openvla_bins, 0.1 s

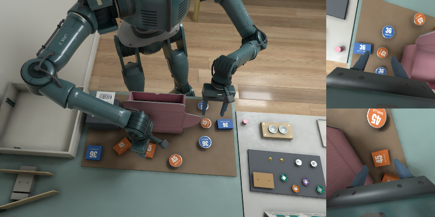R -64 137 873, 6 43 90, -26 88 -41, 74. L 196 15 910, -6 75 66, -100 -7 0, 62. Base. Camera 926, 2 -43 -90

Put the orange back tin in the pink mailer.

128 128 128 128 128 128 172 126 129 129 129 128 127 143 128 128 128
